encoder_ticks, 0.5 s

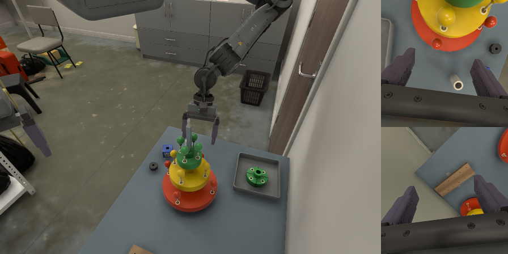R joints -28 129 11 126 -52 15 144, 376 -380 1149, 0 0 -100, 0 100 0, 94. L joints 59 41 -107 115 -34 -40 -92, 339 70 903, 24 -32 -92, -80 -60 0, 94. Torso joints 574. Base. Camera 744 -276 1429, -59 45 -67, 61 79 -1
1729,3515,2170,3479,1456,2216,3691,94,2718,2509,829,3361,1660,1595,1003,94,574,0,0,2048

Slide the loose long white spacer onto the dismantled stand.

1730,3515,2169,3479,1456,2216,3691,94,2653,2421,884,3321,1429,1499,1372,94,574,0,0,2048
